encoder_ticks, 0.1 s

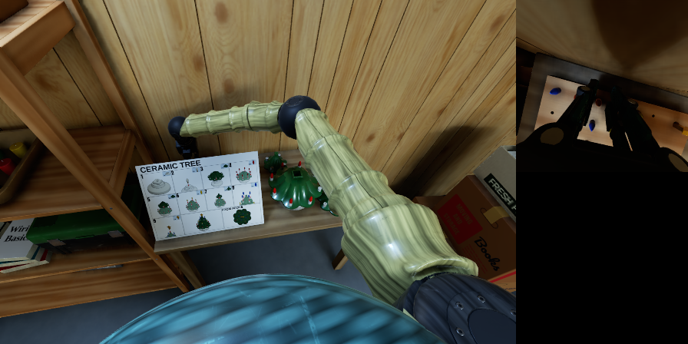R joints 82 12 71 63 79 62 -113, 938 20 65, 24 -4 -97, -17 -99 0, 24. Torso joints 743. Base. Head -19 49. Camera 124 -25 848, 62 -21 -76, -32 -95 0
2982,2188,2855,2769,2942,2752,765,24,743,0,0,2048,1834,2609

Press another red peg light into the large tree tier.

2971,2186,2859,2761,2932,2747,764,24,741,0,0,2048,1836,2609
